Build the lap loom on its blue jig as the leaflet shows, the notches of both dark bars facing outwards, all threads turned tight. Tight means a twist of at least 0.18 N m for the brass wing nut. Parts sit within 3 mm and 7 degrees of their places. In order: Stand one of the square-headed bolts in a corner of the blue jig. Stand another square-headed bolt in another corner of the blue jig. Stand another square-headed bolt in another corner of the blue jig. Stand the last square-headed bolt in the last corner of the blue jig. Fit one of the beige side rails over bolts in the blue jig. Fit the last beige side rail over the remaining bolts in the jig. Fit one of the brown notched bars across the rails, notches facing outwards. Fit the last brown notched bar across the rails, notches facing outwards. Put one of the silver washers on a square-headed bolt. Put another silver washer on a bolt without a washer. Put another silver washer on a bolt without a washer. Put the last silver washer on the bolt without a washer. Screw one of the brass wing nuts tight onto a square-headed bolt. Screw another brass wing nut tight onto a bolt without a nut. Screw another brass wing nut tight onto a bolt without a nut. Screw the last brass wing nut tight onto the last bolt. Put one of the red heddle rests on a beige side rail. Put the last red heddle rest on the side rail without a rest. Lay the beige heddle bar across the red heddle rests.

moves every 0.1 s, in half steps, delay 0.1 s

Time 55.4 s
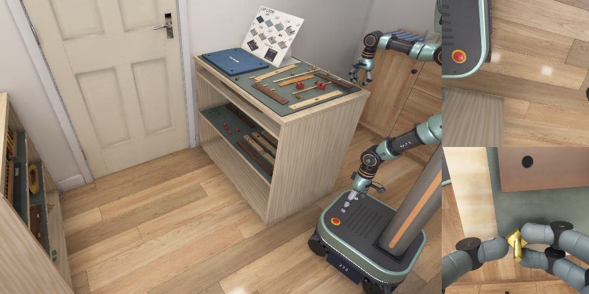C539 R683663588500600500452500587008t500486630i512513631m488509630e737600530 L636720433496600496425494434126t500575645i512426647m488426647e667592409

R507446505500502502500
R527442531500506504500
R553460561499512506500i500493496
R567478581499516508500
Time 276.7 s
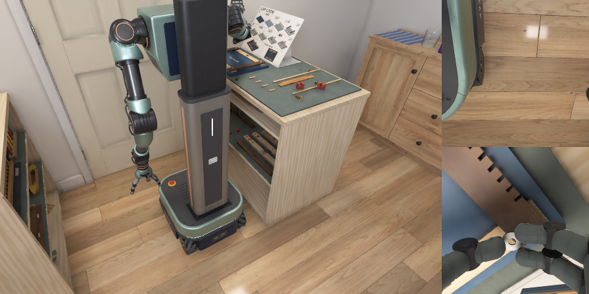C539 R523653720500600500512500599007t500483630i512508631m488507631e527612642 L397780505495600496413494451126t500575645i512426647m488426647e422652475

hold
hold
hold
R500500500
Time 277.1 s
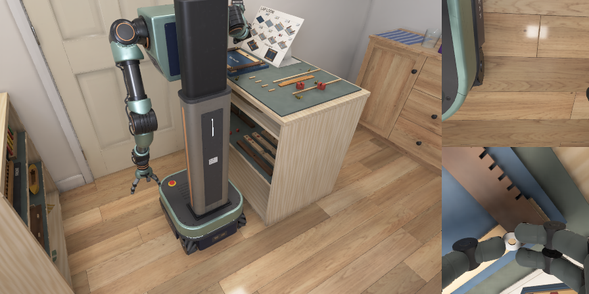C539 R523653720500600500512500599007t500483630i512508631m488507631e527612643 L397780505495600496413494451126t500575645i512426647m488426647e422652476

R502504502
R500506504
R500508504
R498508504
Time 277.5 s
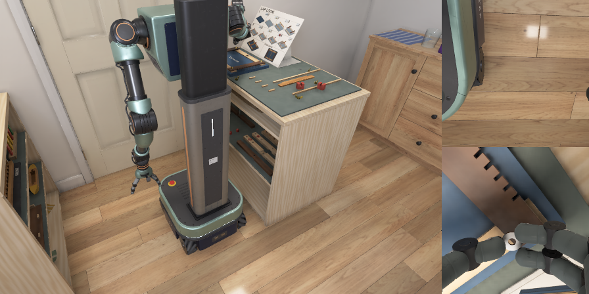C539 R523654721500600500512500599007t500483630i512508631m488507631e527611643 L397780505495600497413494451126t500575645i512426647m488426647e422652476

R498508504
R500506504
R500506504
R500506504
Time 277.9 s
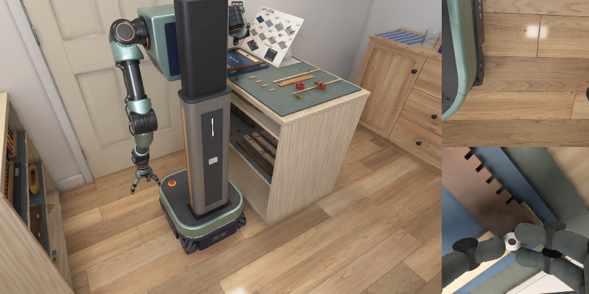C539 R523657723500600500512500599007t500483630i512508631m488507631e525610644 L397780505495600496413494451126t500575645i512426647m488426647e422652476

R500508502
R502506502
R502504500
R504500498
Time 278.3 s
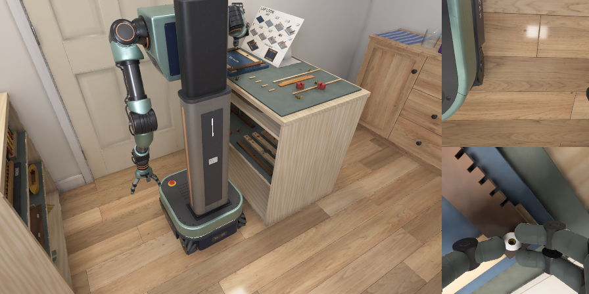C539 R523659724500600500512500599007t500483630i512508631m488507631e524609644 L397780505495600496413494451126t500575645i512426647m488426647e422652476

R504502496
R504502496
R502502498
R500496498
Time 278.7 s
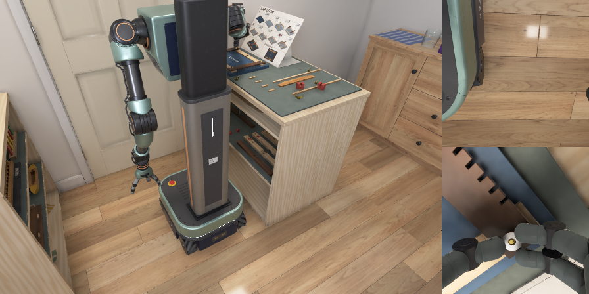C539 R524659723500600500512500599007t500483630i512508631m488507631e524610644 L397780505495600497413494451126t500575645i512426647m488426647e422652476

R500494498
hold
hold
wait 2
R504486498
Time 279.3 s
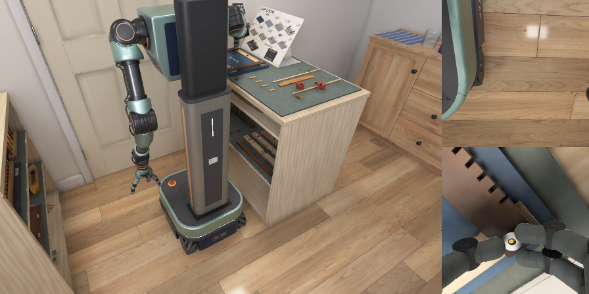C539 R524659723500600500512500599007t500483630i512508631m488507631e525610644 L397780505495600496413494451126t500575645i512426647m488426647e422652476

R508478497
R514478497
R514488499
R510494499
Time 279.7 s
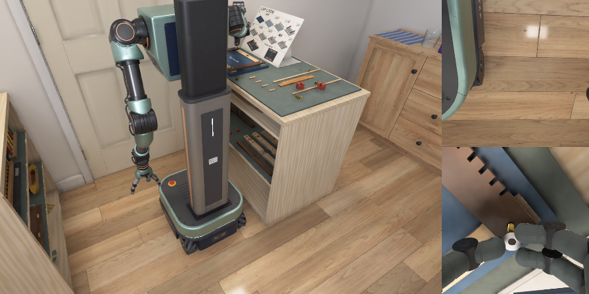C539 R526656723500600500512500599007t500483630i512508631m488507631e526609644 L397780505495600497413494451126t500575645i512426647m488426647e422652476

hold
hold
hold
R498498496
R494500497
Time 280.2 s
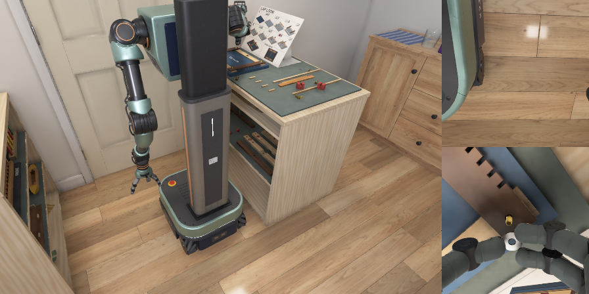C539 R527656724500600500512500599007t500483630i512508631m488507631e526608645 L397780505495600496413494451126t500575645i512426647m488426647e422652476

R490502497
R488502497
R490502497
R489502495
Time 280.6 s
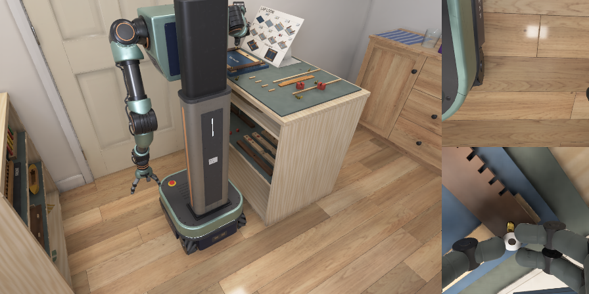C539 R525657723500600500512500599007t500483630i512508631m488507631e525609644 L397780505495600496413494451126t500575645i512426647m488426647e422652476

R489504495
R494504497500500502500
R500502498
R504500498
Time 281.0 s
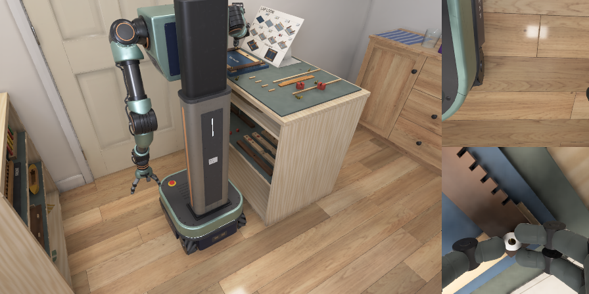C539 R524658723500600500512500599007t500483630i512508631m488507631e525610644 L397780505495600496413494451126t500575645i512426647m488426647e422652476

R504502498
R504502496
R502502496
R502502498
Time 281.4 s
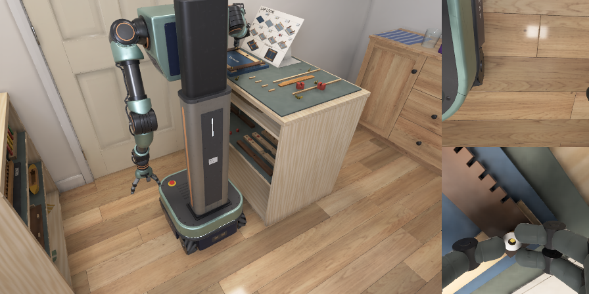C539 R524659723499600500512500599007t500483630i512508631m488507631e525610644 L397780505495600496413494451126t500575645i512426647m488426647e422652476

R500506498
R500508498
R500508496
R500506498
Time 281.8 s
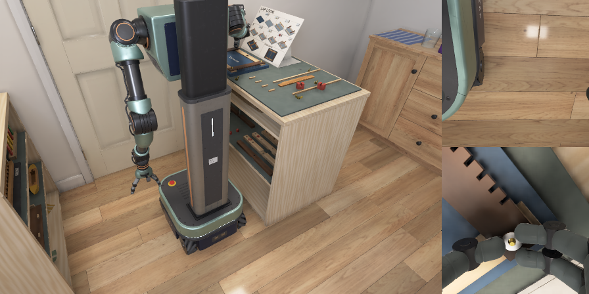C539 R524661723499600500512500599007t500483630i512508631m488507631e525610644 L397780505495600496413494451126t500575645i512426647m488426647e422652476

R498506498
hold
R500496498
hold
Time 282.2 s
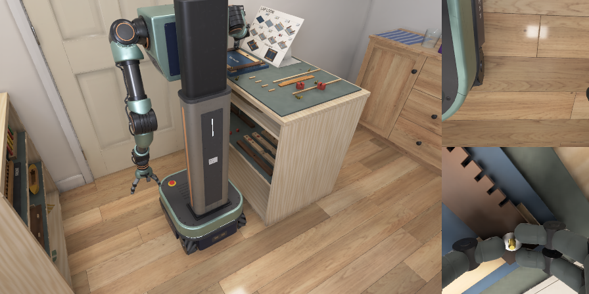C539 R524662723499600500512500599007t500483630i512508631m488507631e525611644 L397780505495600497413494451126t500575645i512426647m488426647e422652476

hold
R500498496
hold
hold
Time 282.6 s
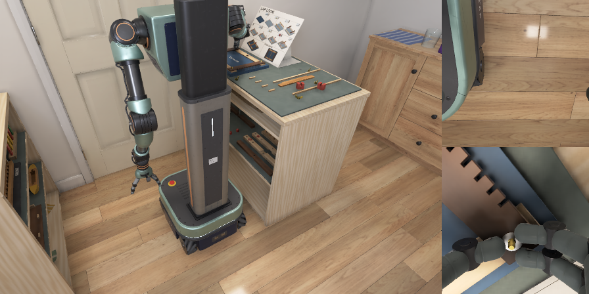C539 R524662723499600500512500599007t500483630i512508631m488507631e525610644 L397780505495600497413494451126t500575645i512426647m488426647e422652476

hold
Rt500504498i500497499m500497499
Rt500502499i500499499m500499499
Rt500499500i500501500m500501500
Rt500498500i500502500m500502500
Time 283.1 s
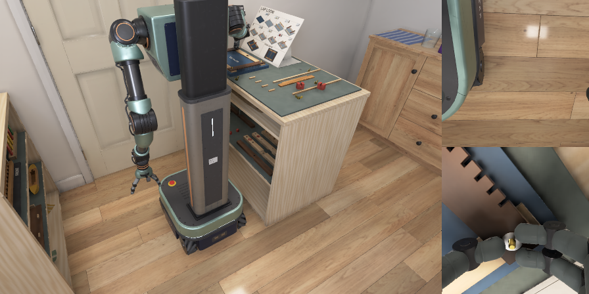C539 R524662723499600500512500599007t500483630i512508631m488507631e525611644 L397780505495600497413494451126t500575645i512426647m488426647e422652476

Rt500496500i500504500m500504500
Rt500496500i500504500m500504500
hold
Rt500498500i500502500m500502500
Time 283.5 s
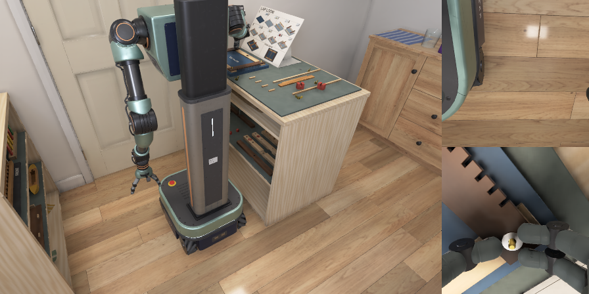C539 R524662723499600500512500599013t500480630i512511631m488510631e525611644 L397780505495600496413494451126t500575645i512426647m488426647e422652476

R500496498
R500488498
R500480498t500501500i500502500m500502500
R500468498t500504500i500503500m500503500
R500462496t500505500m500503500
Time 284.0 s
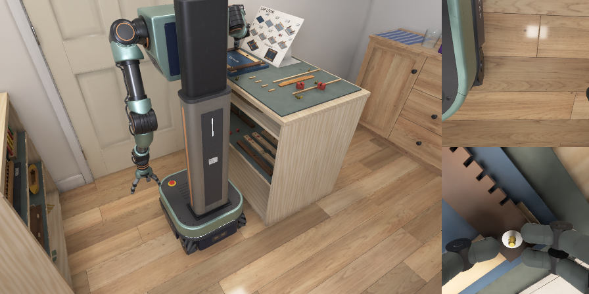C539 R524660723499600500512500599017t500479629i512513631m488512631e525610644 L397780505495600496413494451126t500575645i512426647m488426647e422652476

R500464496
R500472498
R498482498
hold
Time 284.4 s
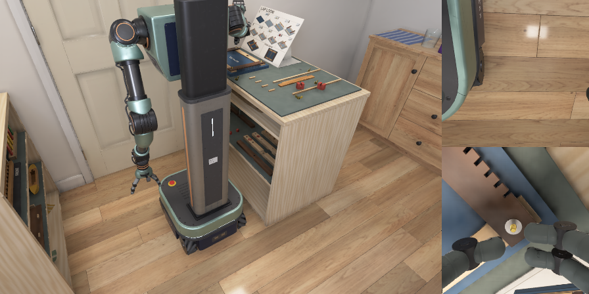C539 R524654723499600500512500599015t500483629i512515631m488515631e526609644 L397780505495600497413494451126t500575645i512426647m488426647e422652476

hold
hold
R521498488500488500500t500494500i500506500m500506500
R542498477500476498500
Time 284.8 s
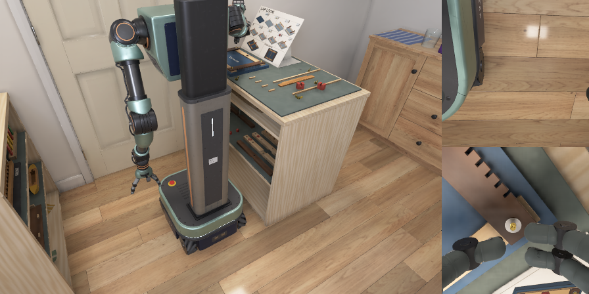C539 R524653723499600500512500599015t500483629i512515631m488515631e526608645 L397780505495600496413494451126t500575645i512426647m488426647e422652476

R565498465500466498500
R576498460500460500500
R584500457500454500500
R586500455500452500500
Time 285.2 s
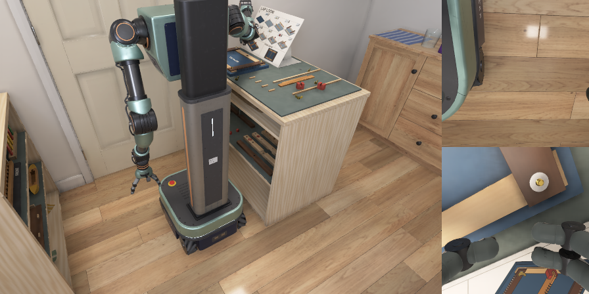C539 R538654716500600500487500599026t500478629i512521631m488521631e537612640 L397780505495600497413494451126t500575645i512426647m488426647e422652476

R582500457500454500500
R574498460500460500500
R561498467500466500500
R549498473500472500500
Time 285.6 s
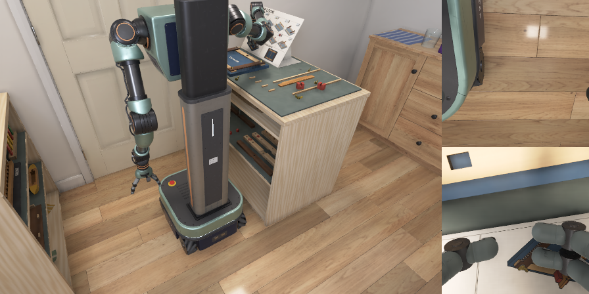C539 R554654708501600500457500590026t500477629i512521631m488521631e554611631 L397780505495600497413494451126t500575645i512426647m488426647e422652476

R530498483498482500500
hold
R500498498500500500500
hold
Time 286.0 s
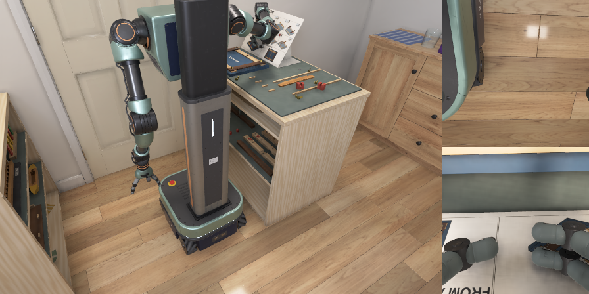C539 R559654705500600500447500585026t500477629i512521631m488521631e561608627 L397780505495600497413494451126t500575645i512426647m488426647e422652476

hold
hold
B495505495
B486513487
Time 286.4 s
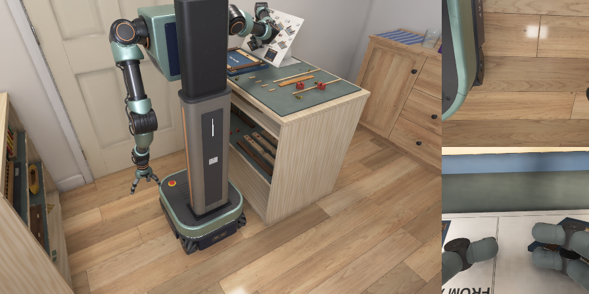C539 R559654705501600500448500585027t500477629i512521631m488521631e561608627 L397780505495600496413494451126t500575645i512426647m488426647e422652476

R497494494 B475522478
B465531470
B458538464
B453543458
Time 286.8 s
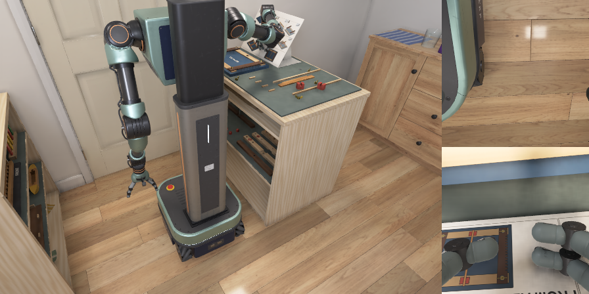C539 R569655685501600500454500589027t500477629i512521631m488521631e565608610 L393780496495600497410494457126t500575645i512426647m488426647e417652467

B452545457
B452545456
B454543458
B459538462
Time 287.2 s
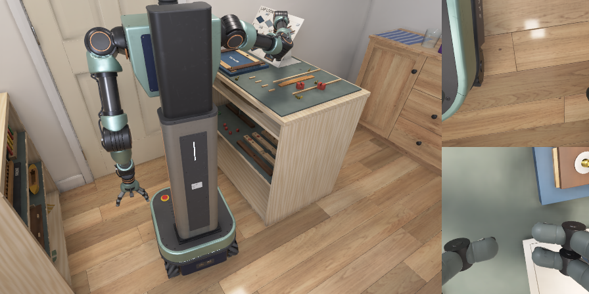C539 R581655645500600500465500594027t500477629i512521631m488521631e568608572 L384780479494600498405494468126t500575645i512426647m488426647e405652448

B467530470
B475523477
B485513486
B496503495
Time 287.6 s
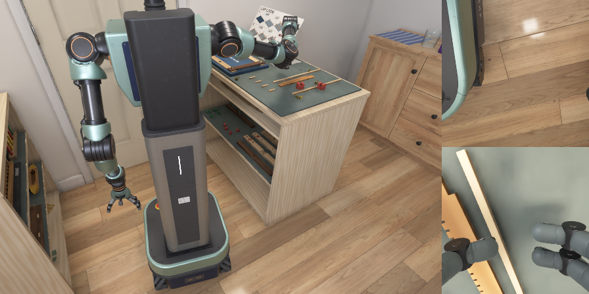C539 R587654617501600500473500596027t500477629i512521631m488521631e568608544 L377780469494600498403494476126t500575645i512426647m488426647e394652434

B506490500
B514477501
B521464500
B526454500
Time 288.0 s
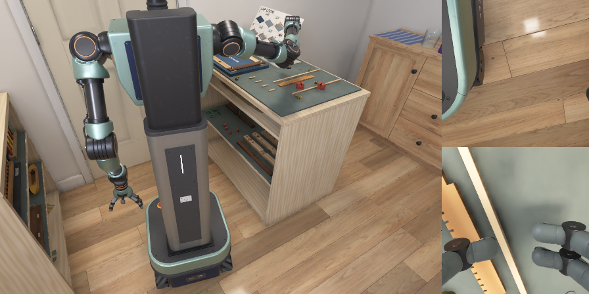C539 R591653621501600500473500596027t500477629i512521631m488521631e570608544 L381780473495600498403494477126t500575645i512426647m488426647e396652436

B529448500
B531446500
B530448500
B527454500
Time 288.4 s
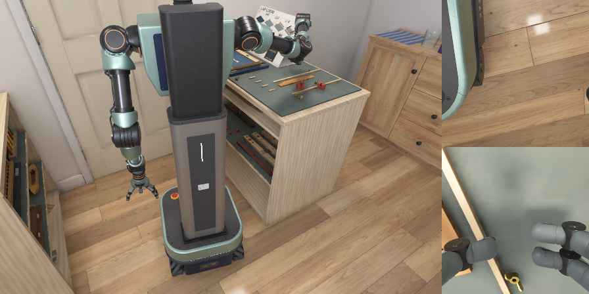C539 R609654639500600500473500596027t500477629i512521631m488521631e587608561 L398780491494600498403494477126t500575645i512426647m488426647e412652453

B520465500
B514476500
hold
hold
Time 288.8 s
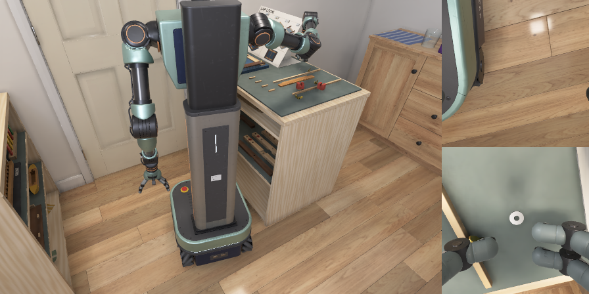C539 R621655651500600500473500596027t500477629i512521631m488521631e600608573 L410779502494600498403493477126t500575645i512426647m488426647e425652466

hold
hold
hold
hold
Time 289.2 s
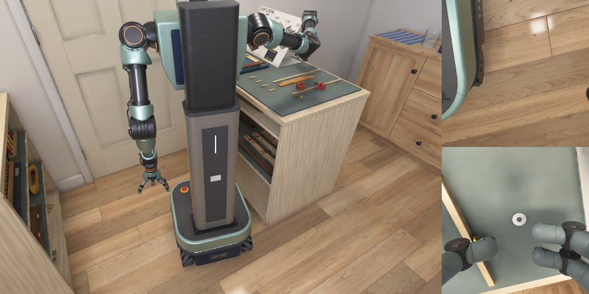C539 R619654649501600500473500596027t500477629i512521631m488521631e600608574 L409780501494600498403494477126t500575645i512426647m488426647e425652466

hold
hold
hold
hold
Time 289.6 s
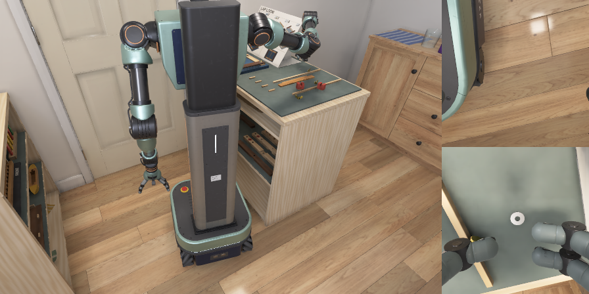C539 R620654650501600500473500596027t500477629i512521631m488521631e600608574 L409780501494600498403494477126t500575645i512426647m488426647e425652466

hold
R500520500
R502542502
R502558502
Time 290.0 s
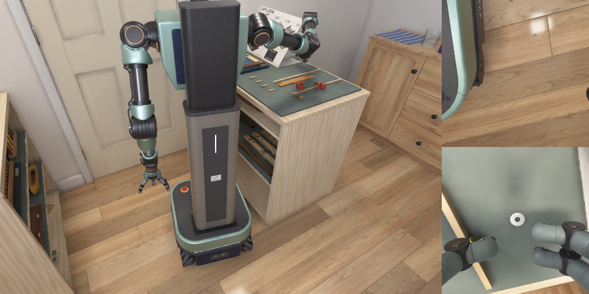C539 R620657650500600500473500596027t500477629i512521631m488521631e600608574 L409780501494600498403494477126t500575645i512426647m488426647e425652466

R502558502
R500548500500500500500
R498538498
R498518498
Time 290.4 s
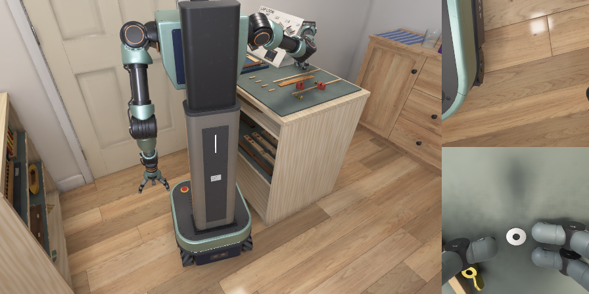C539 R620668651500600500473500596027t500477629i512521631m488521631e597613575 L409780501494600498403494477126t500575645i512426647m488426647e425652466

hold
hold
Rt500506500i500495500m500495500
hold
hold
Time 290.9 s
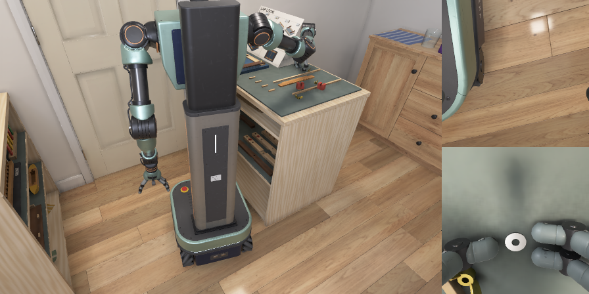C539 R620670651500600500473500596025t500478629i512521630m488520630e596614575 L409780501494600498403494477126t500575645i512426647m488426647e425652466

R500498498t500503500i500495500m500495500
Rt500502500i500495500m500495500
Rt500502500i500495500m500495500
Rt500503500i500495500m500495500
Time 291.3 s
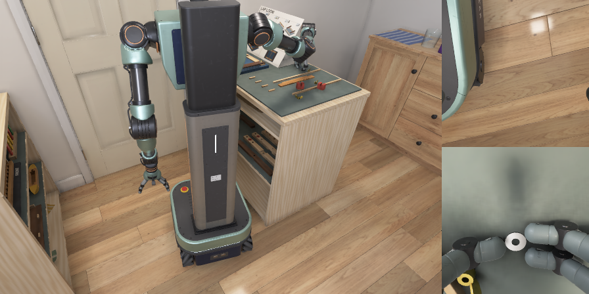C539 R620670651500600500473500596014t500484629i512515630m488514630e596614575 L409780501494600498403494477126t500575645i512426647m488426647e425652466

Rt500504500i500495500m500495500
R498500498t500504500i500495500m500495500
Rt500499500i500500501m500500501
R498500498t500501499i500499499m500499499
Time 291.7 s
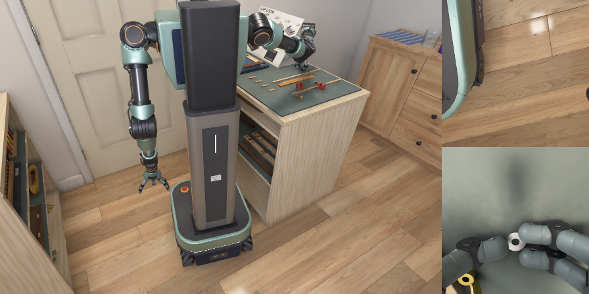C539 R620670651500600500473500596007t500486630i512510631m488510631e596614575 L409780501494600498403494477126t500575645i512426647m488426647e425652466

Rt500503498i500498498m500498498
Rt500503498
Rt500504498i500497499m500497499
R498498498
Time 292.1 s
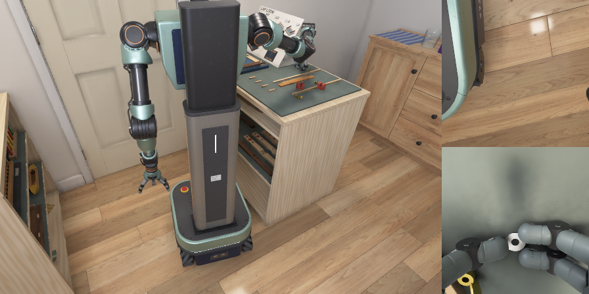C539 R620670651500600500473500596007t500486629i512510630m488510630e596614575 L409780501494600498403494477126t500575645i512426647m488426647e425652466

hold
hold
R498492498
R498484498502500502500
R500478498
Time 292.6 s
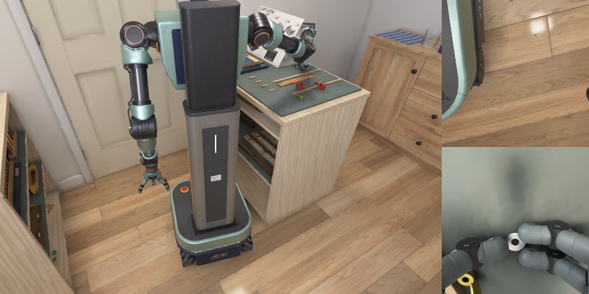C539 R620670651500600500473500596007t500486630i512510631m488510631e596614575 L409780501494600498403494477126t500575645i512426647m488426647e425652466

R500476496
R500476498
R500476498
hold
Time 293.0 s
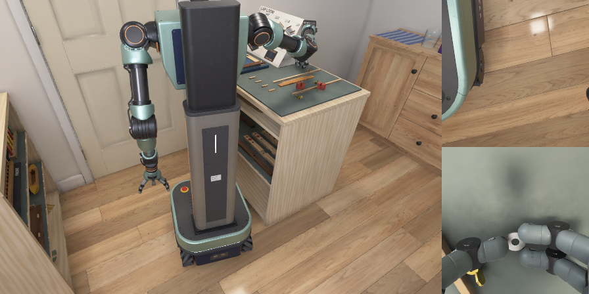C539 R620666651499600501473499596007t500486629i512510631m488510631e598612574 L409780501494600498403494477126t500575645i512426647m488426647e425652466

R498492498
hold
hold
R500476498
R498454498
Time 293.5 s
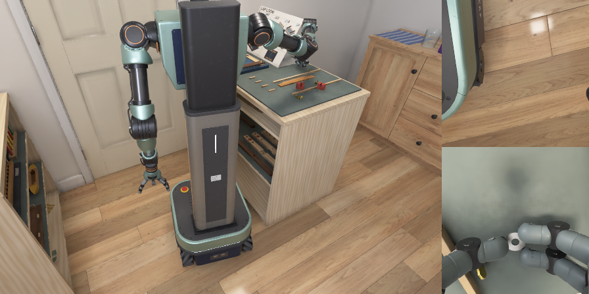C539 R620664651499600501473499596007t500486629i512510631m488510631e598611574 L409780501494600498403494477126t500575645i512426647m488426647e425652466

R500440498
R498448496
R500466496
R500484498
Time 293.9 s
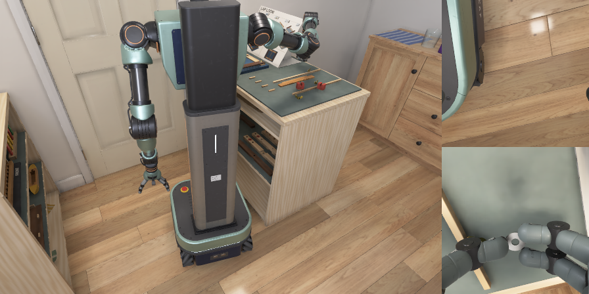C539 R620655651499600501473499596007t500486630i512510631m488510631e599608575 L409780501494600498403494477126t500575645i512426647m488426647e425652466

hold
hold
B500501499
B498505492
